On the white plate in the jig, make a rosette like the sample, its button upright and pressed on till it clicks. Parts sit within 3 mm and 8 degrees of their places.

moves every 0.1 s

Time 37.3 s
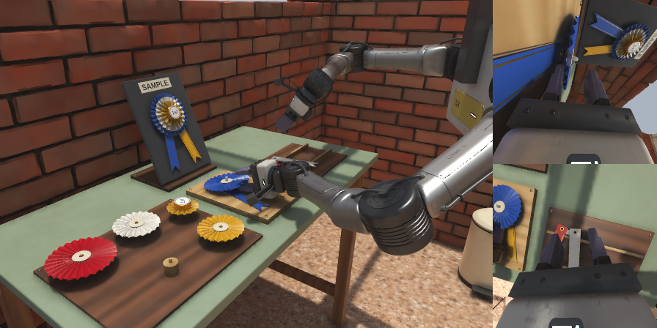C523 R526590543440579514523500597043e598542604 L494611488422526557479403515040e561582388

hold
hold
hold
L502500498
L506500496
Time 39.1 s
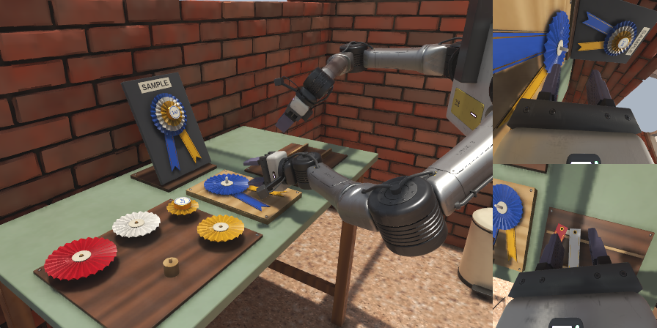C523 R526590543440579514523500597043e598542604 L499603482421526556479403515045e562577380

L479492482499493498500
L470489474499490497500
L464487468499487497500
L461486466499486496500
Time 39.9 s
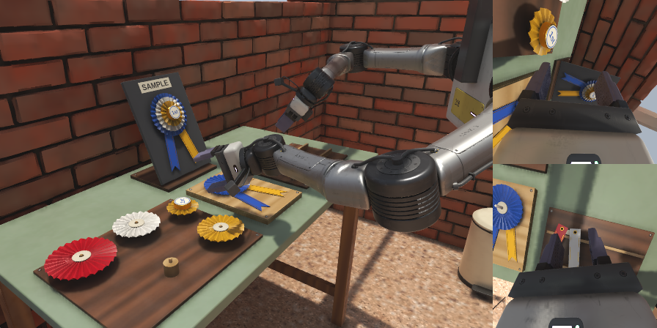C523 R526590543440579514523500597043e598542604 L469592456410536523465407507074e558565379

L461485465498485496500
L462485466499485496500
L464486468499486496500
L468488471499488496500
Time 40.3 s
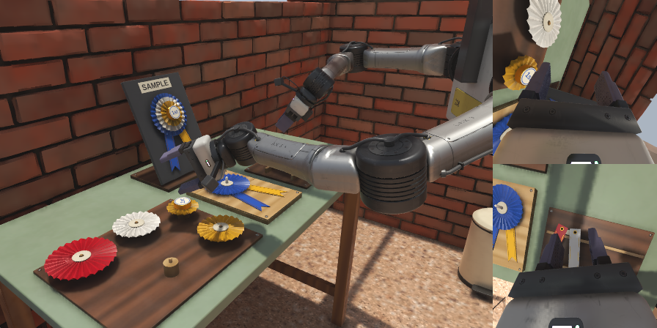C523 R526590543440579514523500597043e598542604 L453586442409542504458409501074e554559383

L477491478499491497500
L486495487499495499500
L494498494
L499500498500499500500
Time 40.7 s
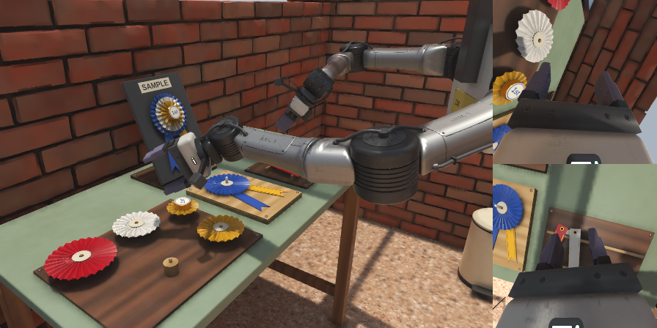C523 R526590543440579514523500597043e598542604 L448584437410543497457410499074e552557386

L500500500
hold
L500501501
L500505500
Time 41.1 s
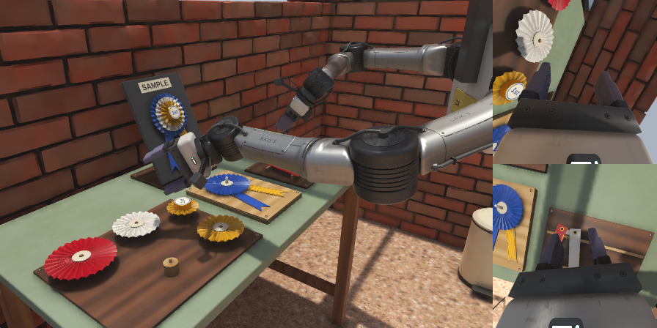C523 R526590543440579514523500597043e598542604 L448584437410544497456410498074e552557386

L500512500
L500522499
L501531499e501512504
L501536499e502514505
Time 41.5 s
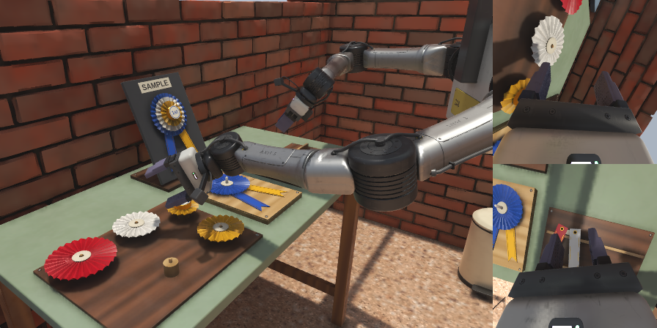C523 R526590543440579514523500597043e598542604 L448595436410544497456410498074e553561387

L500537499e501515508
L498532500e501515510
L495525500
L491516499
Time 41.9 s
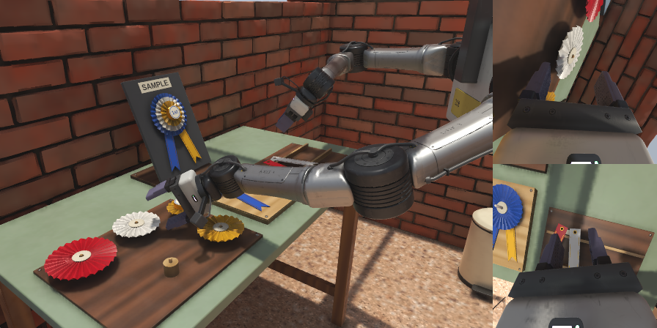C523 R526590543440579514523500597043e598542604 L447607436410544497456410499074e553567391

L488508499
L488503499
L490502500
hold
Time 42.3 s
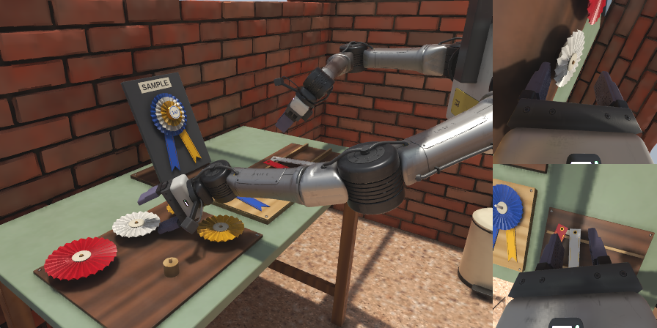C523 R526590543440579514523500597043e598542604 L442609436410544497456410499074e552568396

L498500500
hold
L500500500
L500500500500500500460
L500500500500500500460
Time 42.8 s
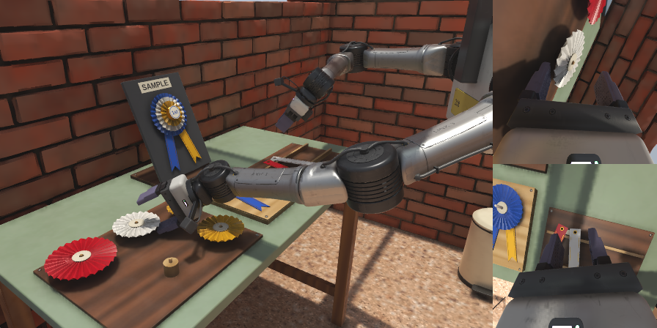C523 R526590543440579514523500597043e598542604 L442609436410544497456410499074e551568397

L500500500500500500460
hold
L500500500500500500460
L500500500500500500460
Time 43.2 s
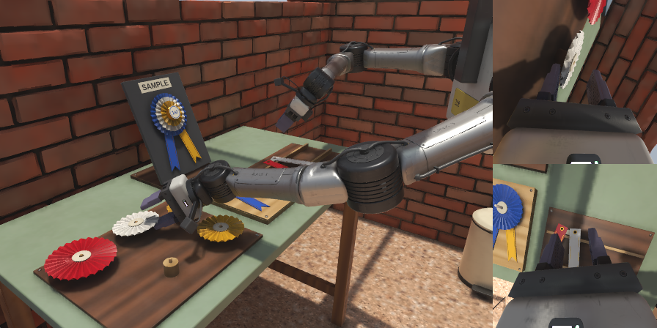C523 R526590543440579514523500597043e598542604 L442609436410544497456410499046e551568397

L500500500500500500460
hold
hold
hold
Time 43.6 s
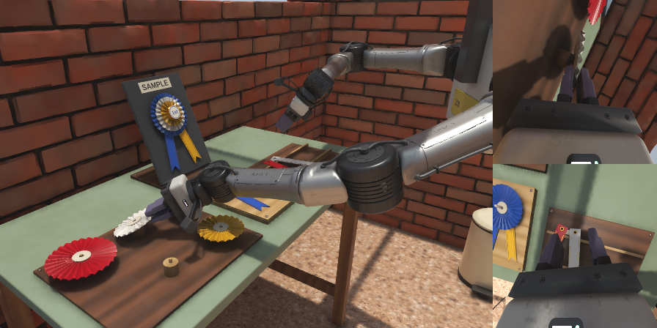C523 R526590543440579514523500597043e598542604 L442609436410544497456410499010e551568397

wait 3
L500500500500500500497
L500499500
L500494500
L500487501500500500506
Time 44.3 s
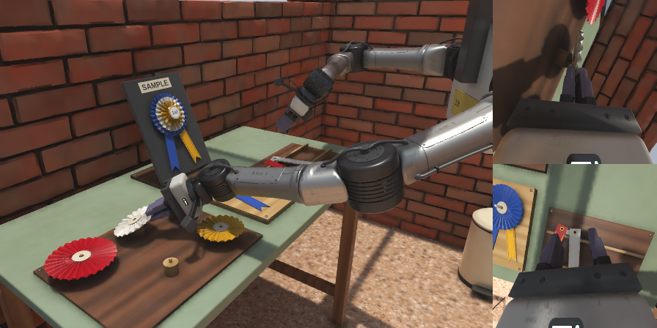C523 R526590543440579514523500597043e598542604 L442607436410544497456410498005e551567397

L505479506
L511475512
L520475522500501501500
L528479531500504502500
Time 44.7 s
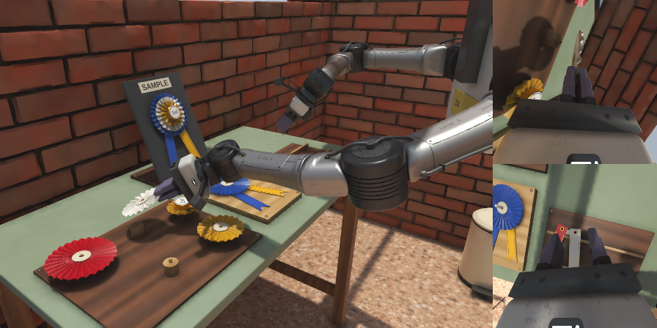C523 R526590543440579514523500597043e598542604 L446598441410543497457410499005e552564393

L534489538501506503500e503500491
L537498541501508503500
L538502543501509504500
L537501543501510504500
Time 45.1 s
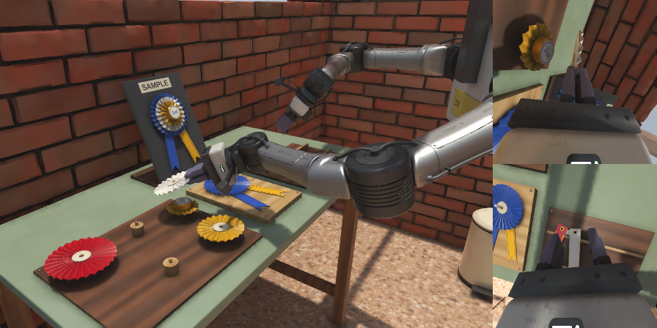C523 R526590543440579514523500597043e598542604 L464596460408538509462408503005e553566390

L537502542500510504500
L537501542500510504500e501509506
L538502543501509504500e500509509
L537501543501509504500e500510512
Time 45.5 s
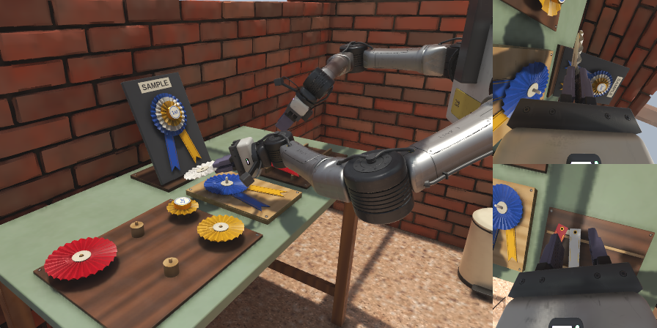C523 R526590543440579514523500597043e598542604 L478596475408533521467406507005e554570392

L535502540501509504500e500510513
L531501535501508504500
L523501525500506503500
L514501516500504502500
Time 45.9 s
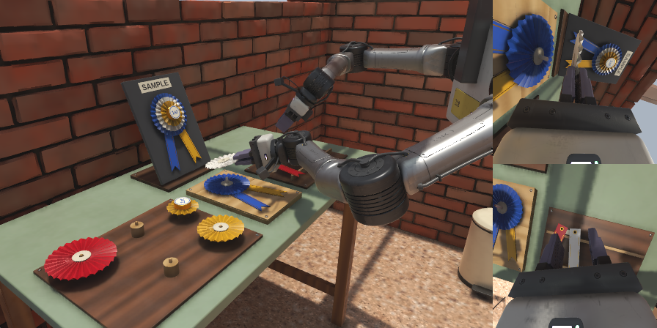C523 R526590543440579514523500597043e598542604 L491597491409528532474404509005e554574397

L506500507
hold
L500500500
hold
L500501500
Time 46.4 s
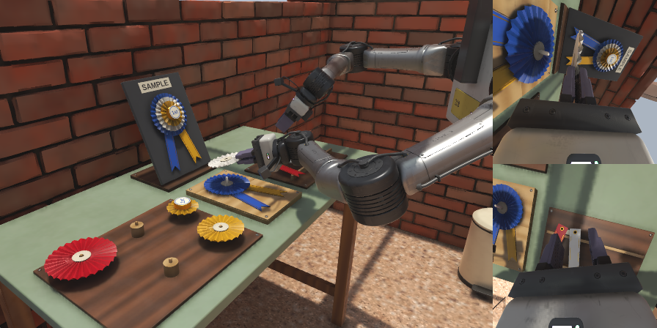C523 R526590543440579514523500597043e598542604 L492597492410527533474404509005e554574398

L500506500
L500512500
L500519500
L501523500
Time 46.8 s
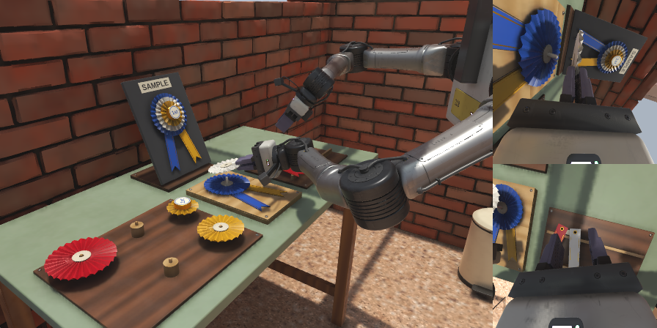C523 R526590543440579514523500597043e598542604 L492602492410527533474404509005e555577399

L501521500
L500515500
L499508500
hold
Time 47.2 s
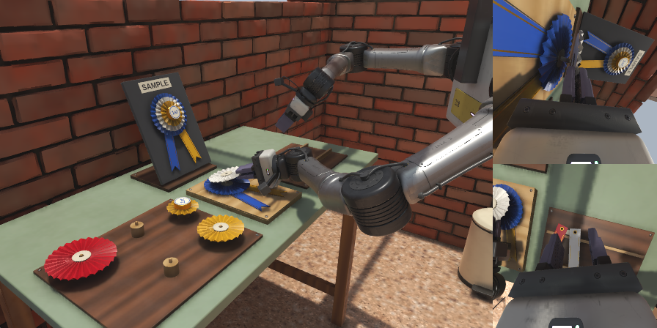C523 R526590543440579514523500597043e598542604 L492608492410527533474404509005e557581400

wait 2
L500501500
L500503500
L500505500
L500505500
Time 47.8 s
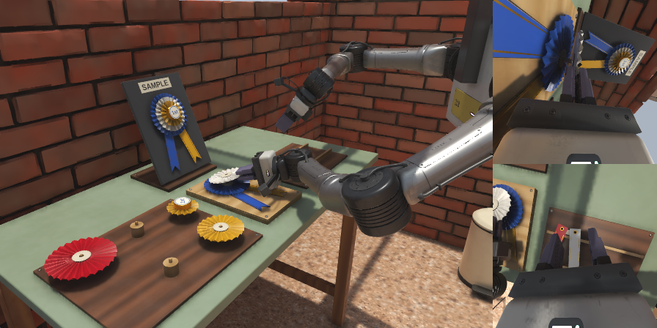C523 R526590543440579514523500597043e598542604 L492609492410527533474404509005e557581400

L500505500e499499501
L500504500
L500502500
hold
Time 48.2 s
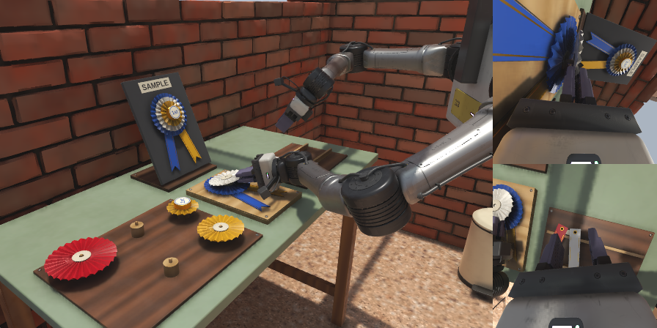C523 R526590543440579514523500597043e598542604 L492611492410527533474404509005e557581400

hold
hold
L500500500500500500526
hold
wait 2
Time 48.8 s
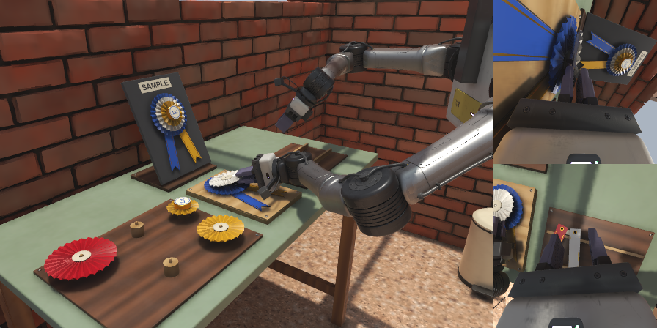C523 R526590543440579514523500597043e598542604 L492611492410527533474404509013e557581400

hold
hold
hold
hold
L502500499
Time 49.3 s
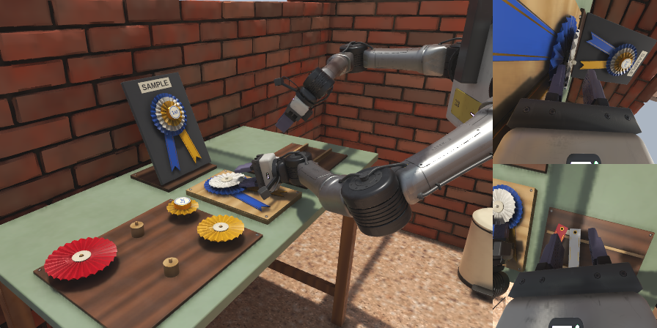C523 R526590543440579514523500597043e598542604 L492611492410527533474404509031e557581400

L506500498
L511500496
L515500494
L514495494
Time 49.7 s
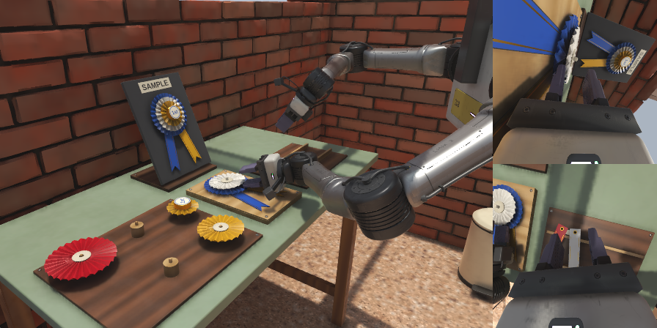C523 R526590543440579514523500597043e598542604 L495611491410527533474404509031e558582398

L510486496
L506481498
L503483499
L502489500
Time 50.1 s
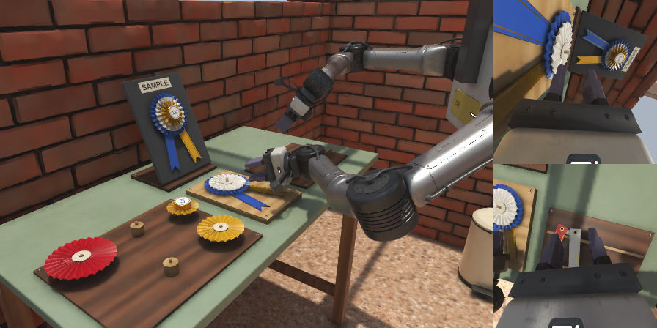C523 R526590543440579514523500597043e598542604 L500605489410527533474404509031e558580395

hold
hold
hold
L497497499501503502525
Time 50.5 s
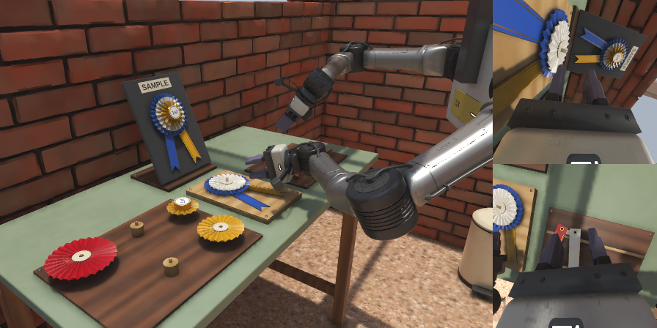C523 R526590543440579514523500597043e598542604 L500603489410527533474404509031e557580395

L494494497502506505500
L488488493504512511500
L484483491505518515500e506493476
L481480489504523516500
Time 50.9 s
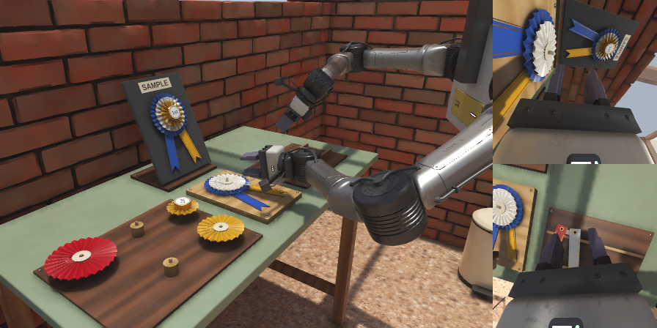C523 R526590543440579514523500597043e598542604 L496600488412516545486401508035e559578388

L481480489501526515500
L483485489496525512500
L485488490493523509500
L485490490490522507500
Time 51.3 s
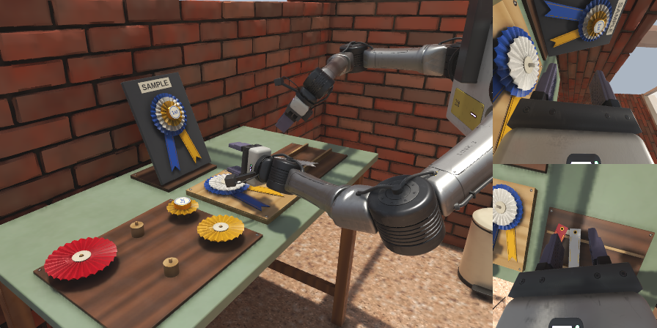C523 R526590543440579514523500597043e598542604 L488591483435501576511401511056e563578381

L483494487483521506500e508519506
L481497485478520505500
L480498484474517503500
L480499484472513502500
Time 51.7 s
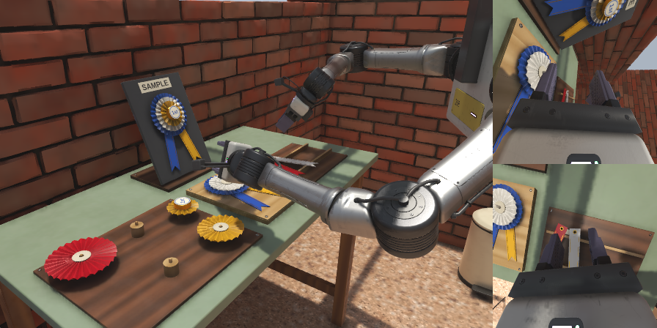C523 R527590543440579514523500597043e598542604 L480590477458522588523409534056e562579383

L479503483470508502500
L480507483468503501500
L480508483468498502500
L480508482469494503500
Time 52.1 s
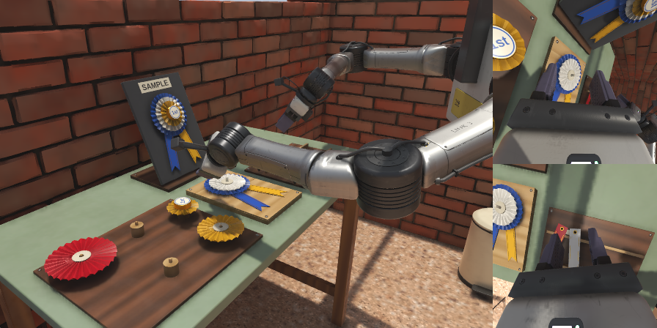C523 R526590543440579514523500597043e598542604 L471592470462558572528433569056e553561386

L480509482470491504500
L480509482471487505500
L480509482473485507500
L482508483475484509500
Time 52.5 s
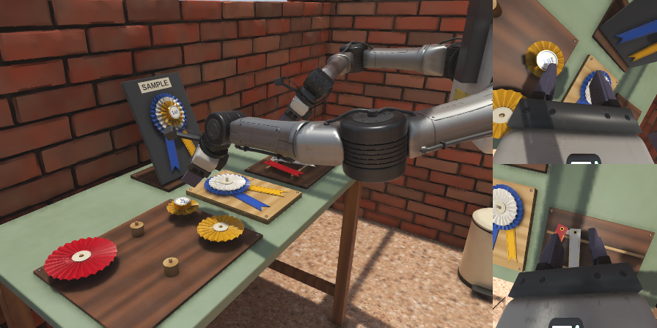C523 R526590543440579514523500597043e598542604 L463596462447578535517470594056e548550392

L484507485477483509500
L486506487481485509500
L490504492487490507500
L495503495493494504500
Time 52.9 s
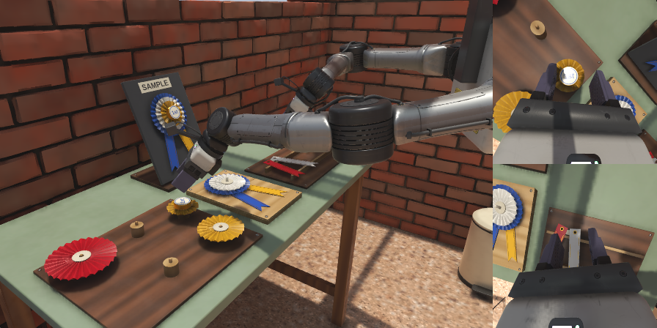C523 R526590543440579514523500597043e598542604 L457598456434575501499498600056e546548401

L499501498497497501500
hold
hold
L499505500
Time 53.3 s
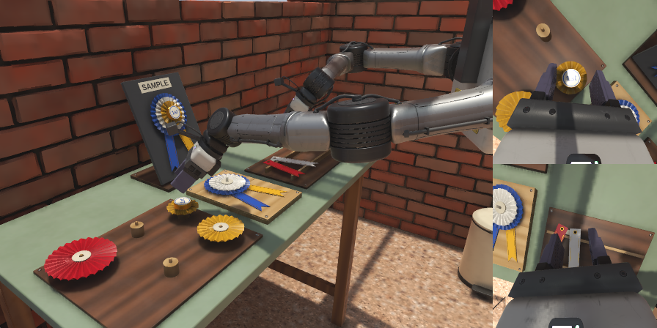C523 R526590543440579514523500597043e598542604 L456598455433574497496500600056e546548402

L497510500
L496517499
L495521499
L496521500
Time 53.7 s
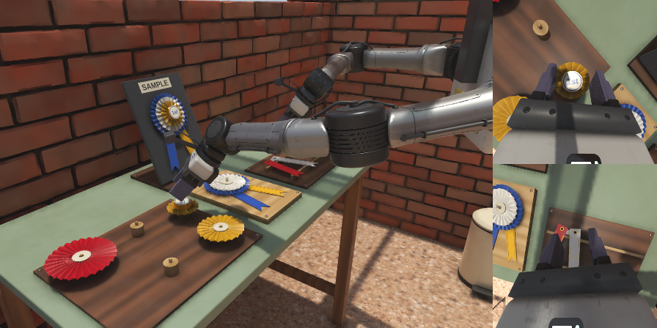C523 R526590543440579514523500597043e598542604 L455604455434575498496500600056e546551404

L498517500
L499512500
L500509500
L500506500
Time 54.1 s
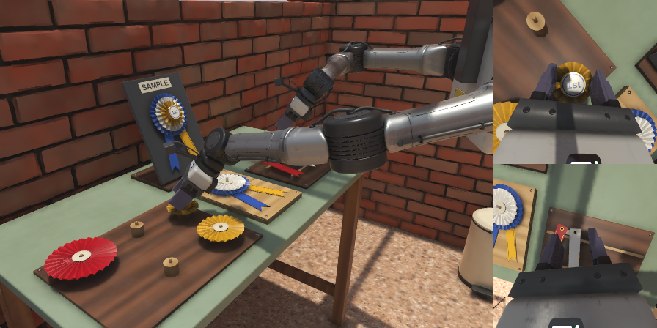C523 R526590543440579514523500597043e598542604 L454610455433575498497500600056e546555406

hold
hold
hold
L500500500500501500481
hold
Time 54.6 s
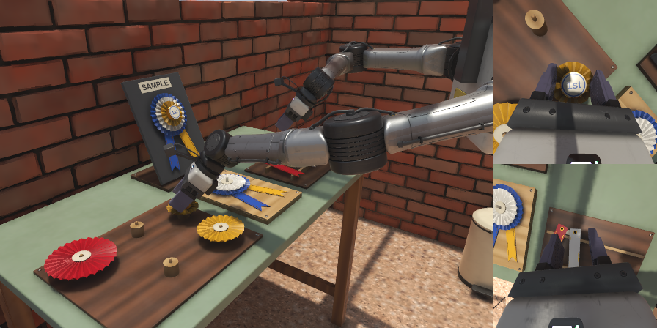C523 R526590543440579514523500597043e598542604 L454611455433575498497500600056e546555406

hold
hold
hold
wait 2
L500500500500500500493
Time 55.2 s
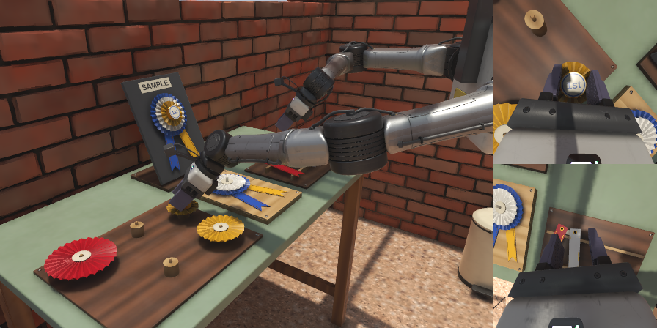C523 R526590543440579514523500597043e598542604 L454611455433575498498500600042e546555406

L500497500500500500504
L500492500
L501486501500501501500
L504482504500504501500
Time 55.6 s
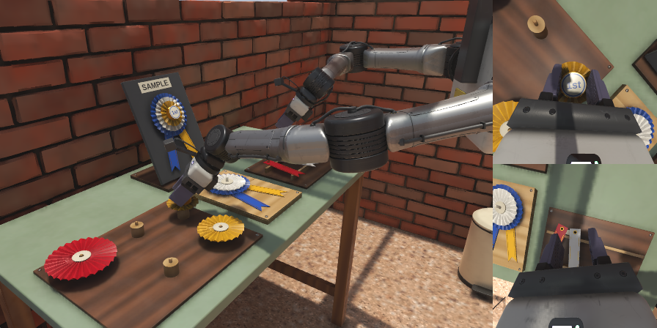C523 R526590543440579514523500597043e598542604 L454607455433574499499500600042e546553405

L512485511500510500500
L522493519500518499500
L530500525500524500500
L533503528500527500500
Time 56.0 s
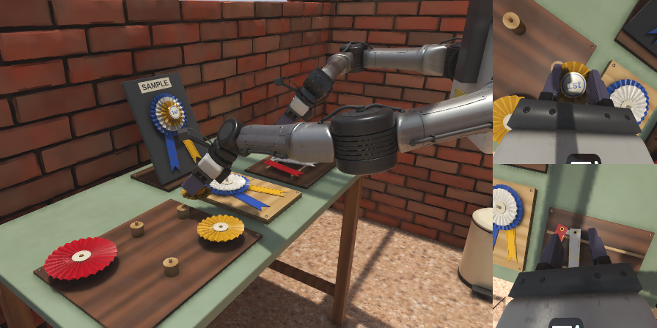C523 R526590543440579514523500597043e598542604 L464604464435574517526501597042e547551398

L535503529500529500500e503496485
L535502530501529499500
L534501528501527499500
L531502525500525500500
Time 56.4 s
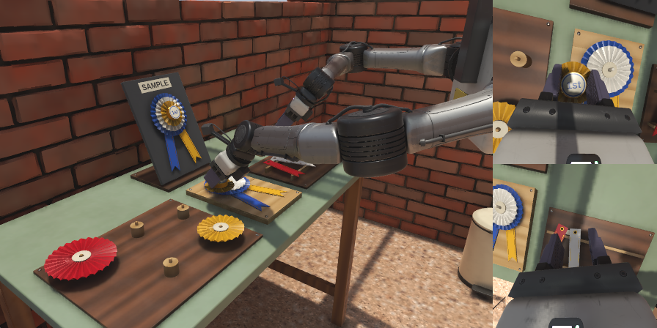C523 R526590543440579514523500597043e598542604 L477605474445574539558500581042e548550392

L525502520500520500500
L517501514500513500500
L509500507500507500500
L503500503500503500500
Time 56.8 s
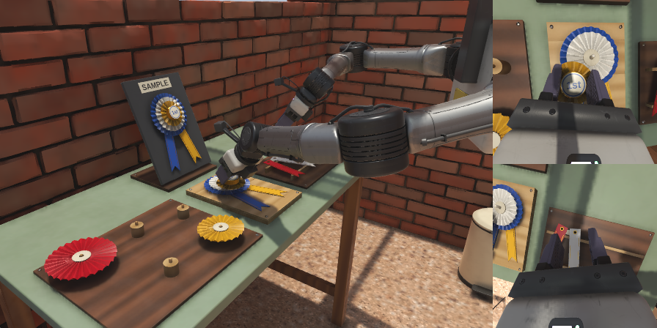C523 R526590543440579514523500597043e598542604 L485605481455574550574500567042e549549392

hold
hold
hold
L499501505
L498501511
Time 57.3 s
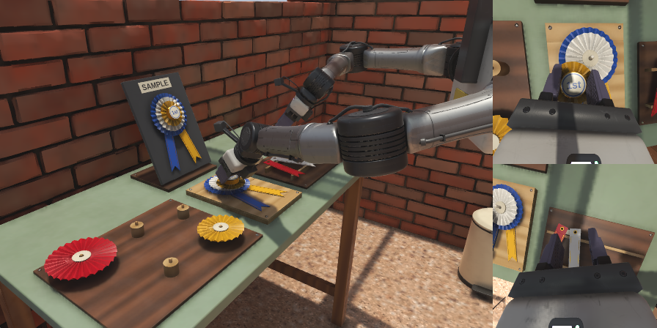C523 R526590543440579514523500597043e598542604 L485605481455574550574500567042e548550392

L496501519
L495502523500501500500
L495502525e494501525
L495502524e495499524
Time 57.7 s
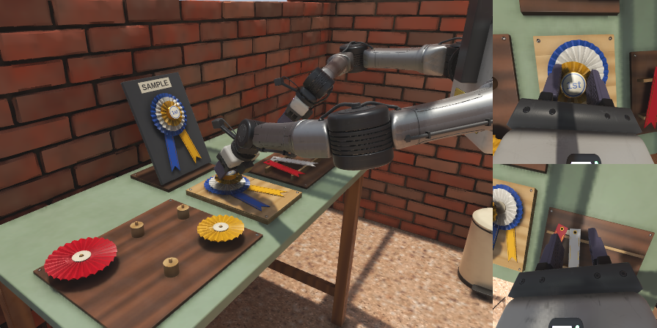C523 R526590543440579514523500597043e598542604 L483606492456574550575500566042e546551401

L495502521
L496503518
L498506511
L499508504
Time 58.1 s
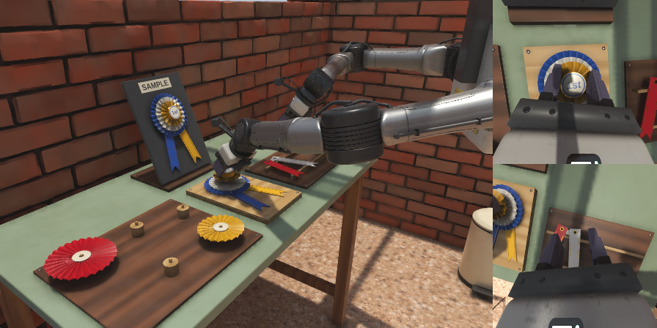C523 R526590543440579514523500597043e598542604 L481608498456574550575500566042e545552409

L500508499
L500508499
L500508500
L500508501
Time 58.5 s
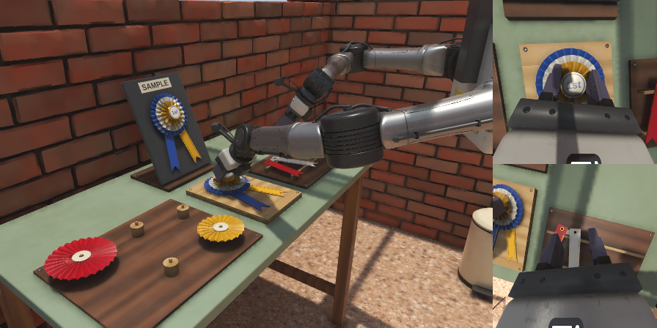C523 R526590543440579514523500597043e598542604 L481611498455574550575500566042e545554409

L500508500
L501512499
L501515499
L501517499
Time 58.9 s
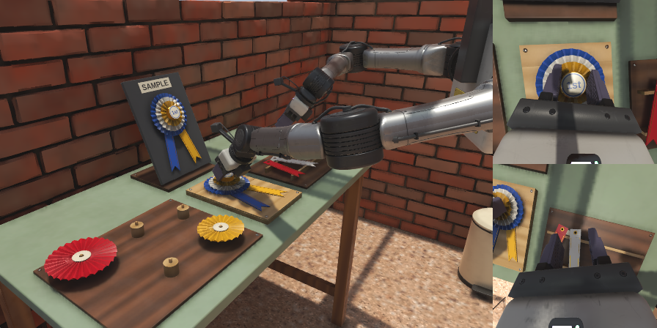C523 R526590543440579514523500597043e598542604 L481611498455573551575500566042e546554409

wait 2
L501519499
L501520499
L501522499
L502523499
hold
